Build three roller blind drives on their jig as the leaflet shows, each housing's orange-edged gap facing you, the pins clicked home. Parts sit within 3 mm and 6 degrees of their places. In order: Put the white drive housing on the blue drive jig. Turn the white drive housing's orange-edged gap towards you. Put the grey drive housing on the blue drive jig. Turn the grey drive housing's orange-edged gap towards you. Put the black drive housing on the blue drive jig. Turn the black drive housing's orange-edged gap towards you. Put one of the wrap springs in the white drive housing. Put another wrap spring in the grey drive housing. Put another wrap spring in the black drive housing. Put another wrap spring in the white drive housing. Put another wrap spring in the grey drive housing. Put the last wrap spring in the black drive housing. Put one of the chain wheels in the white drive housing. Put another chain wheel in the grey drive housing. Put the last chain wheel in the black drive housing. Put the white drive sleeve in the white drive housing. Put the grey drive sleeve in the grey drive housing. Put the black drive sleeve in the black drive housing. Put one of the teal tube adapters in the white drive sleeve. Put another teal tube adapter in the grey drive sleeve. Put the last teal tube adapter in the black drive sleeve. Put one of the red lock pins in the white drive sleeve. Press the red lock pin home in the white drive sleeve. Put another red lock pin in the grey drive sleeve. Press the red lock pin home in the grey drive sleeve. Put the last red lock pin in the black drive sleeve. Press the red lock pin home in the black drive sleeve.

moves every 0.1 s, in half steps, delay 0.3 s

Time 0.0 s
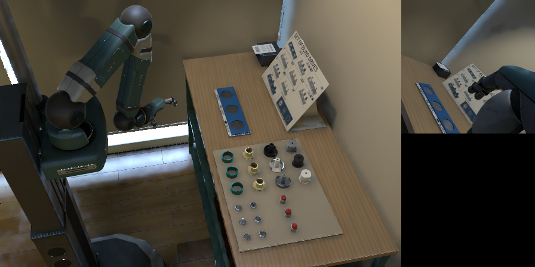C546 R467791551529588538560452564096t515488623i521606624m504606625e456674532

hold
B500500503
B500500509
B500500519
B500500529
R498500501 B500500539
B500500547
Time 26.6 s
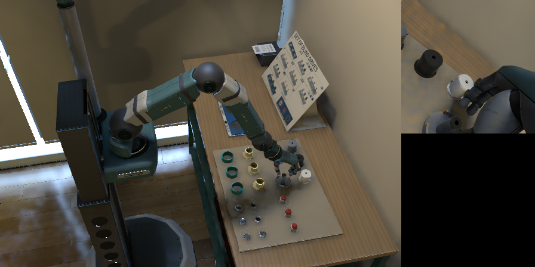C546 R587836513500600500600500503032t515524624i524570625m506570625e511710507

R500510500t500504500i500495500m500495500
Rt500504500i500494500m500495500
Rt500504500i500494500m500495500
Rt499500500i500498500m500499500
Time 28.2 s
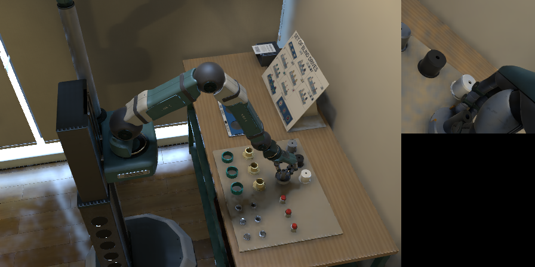C546 R586834516500600500600500506012t516533624i524560625m506560625e508706509

R458482601500480500500
R458486601501478502500
R457490604501478502500
R457492604500478500500
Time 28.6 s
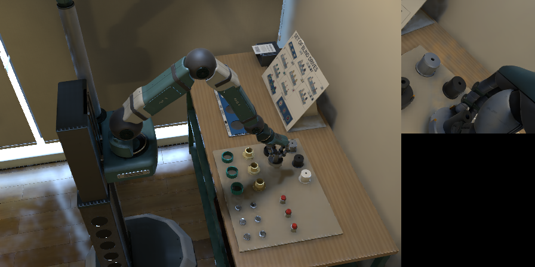C546 R578827534501600500598500519012t516533624i524560625m506560625e502700518

R457494604500478500500
R457496604501478502500
R457500604501478502500
R457502604502478499500
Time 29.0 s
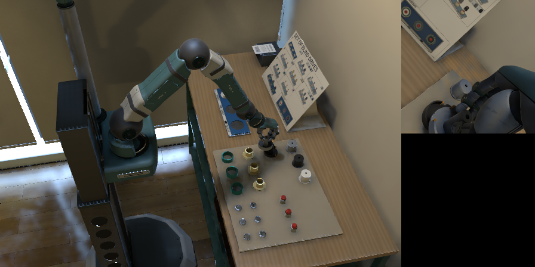C546 R569825555500600500594500535012t516533624i524560625m506560625e498698527

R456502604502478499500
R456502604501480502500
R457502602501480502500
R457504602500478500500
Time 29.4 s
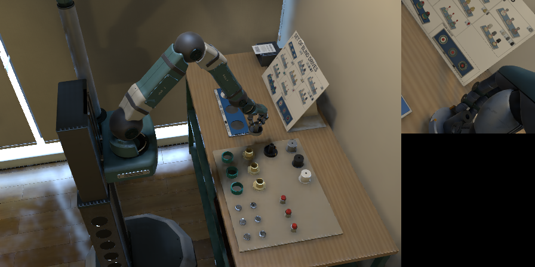C546 R561825576500600500587500549012t516533624i524560625m506560625e494699536

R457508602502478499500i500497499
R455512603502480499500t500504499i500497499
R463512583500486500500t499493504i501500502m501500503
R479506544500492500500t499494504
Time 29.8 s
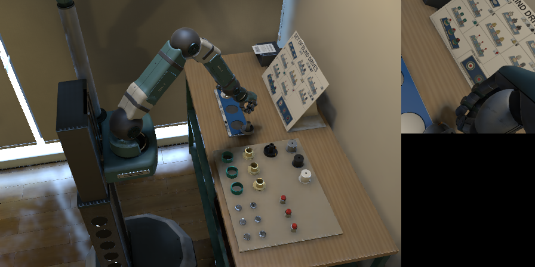C546 R552826597500600499578500562000t516544620i523554624m506553622e491702546

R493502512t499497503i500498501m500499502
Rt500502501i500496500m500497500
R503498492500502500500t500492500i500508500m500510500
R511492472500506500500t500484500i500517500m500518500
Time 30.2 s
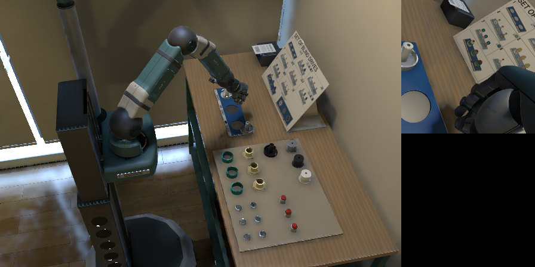C546 R547828610500600499573500569000t515539624i524554626m507553625e489705551

R521488447500512500500t500484500m500515500
R533492419500516500500i500510500m500509500
R537506408500518500500t500496500
R533528421500516500500m500502500
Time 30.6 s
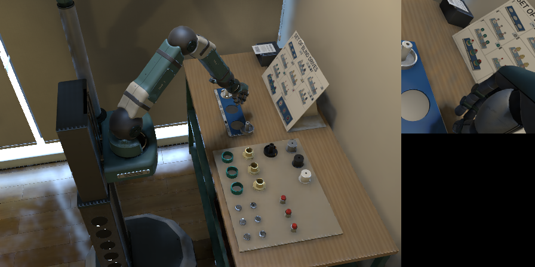C546 R548827606500600500574500567019t515530624i524564626m506565625e490703548

R524540444500512500500
R514540469
R506528486
R502516495
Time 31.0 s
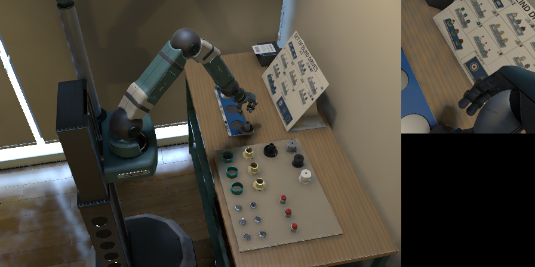C546 R554829590500600500582500558032t515523624i524570626m507570625e495704543

hold
hold
R502516499t500503500i500496500m500498500
R503532501t500506500i500494500m500495500
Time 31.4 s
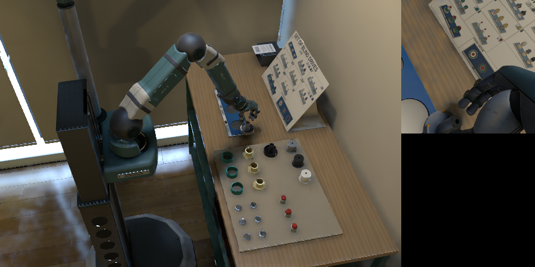C546 R556835587500600500583500556032t515523624i524570626m507570625e497706543

R503532501i500494500m500495500
R501520502t500505500i500493500m500495500
R500510500t500505500i500494500m500495500
Rt500504500i500493500m500495500
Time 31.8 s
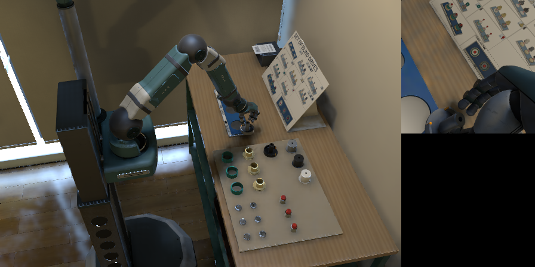C546 R556839587500600500583500556024t515527624i524565626m506567625e499710544

Rt500502500i500493500m500495500
Rt500499500i500499499m500495500
Rt500504499i499496498m500499499
Rt501511497i499494498m500497498
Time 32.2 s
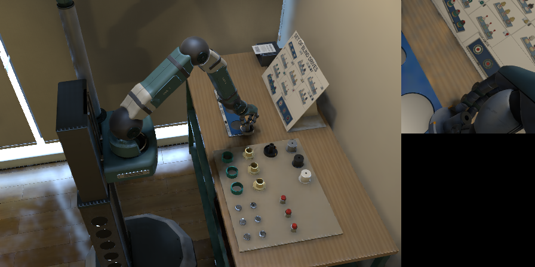C546 R556841588500600500583500556015t515531625i524559626m506561626e499711545

Rt501515496i499493498m500497498
R500498500m500496498
R500492500m499495498
R498482501t502512497
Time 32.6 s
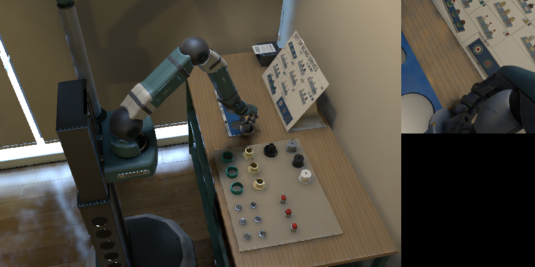C546 R556841588500600500583500556013t515531624i524557626m507560625e499711545

R495468509500498500500
R490458525500496500500
R480462550500490500500
R470470571500486500500
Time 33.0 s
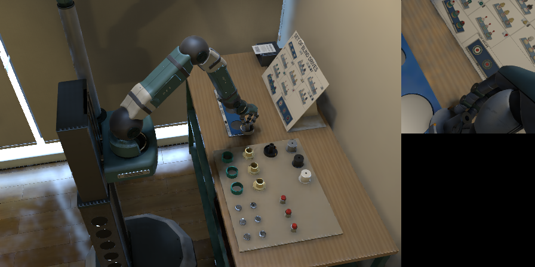C546 R556838588500600500583500556012t515532624i525557626m506560625e498708544

R463484583500482500500
R463492587500482500500
R462500590500484500500
R463504587500484500500t502512496i498493497
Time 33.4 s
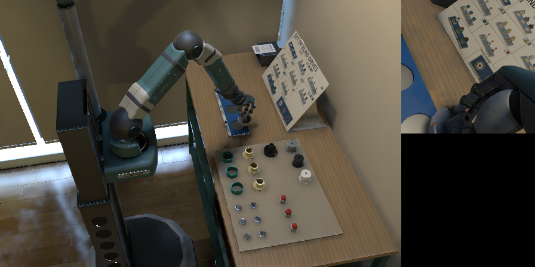C546 R551831599500600500578500563012t515532625i525557626m506560625e492706548

R466510575500486500500
R472514561502490499500
R482518540502494499500
R488518521i498493498
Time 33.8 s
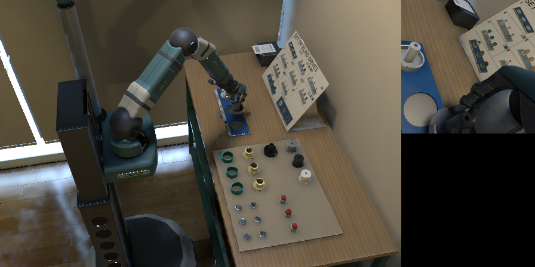C546 R544832617500600499569500572011t515532624i525557626m506560625e489709556

R495510509500498500500
hold
hold
hold
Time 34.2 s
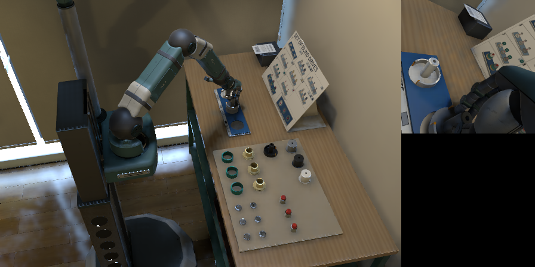C546 R541835624500600500566500575012t515532624i524557626m506560625e488713559

R500514500
R499528503
R499528503
R501518502
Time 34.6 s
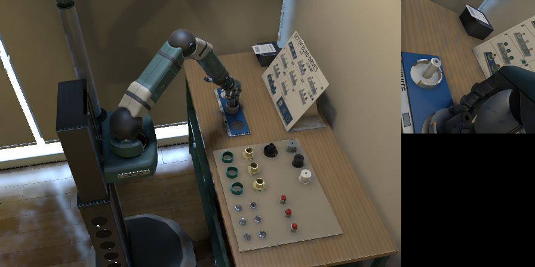C546 R541836624500600500566500575012t515532624i524558626m506560625e489714560

R499512498
R499508498t501511497
R500506500
R500506500
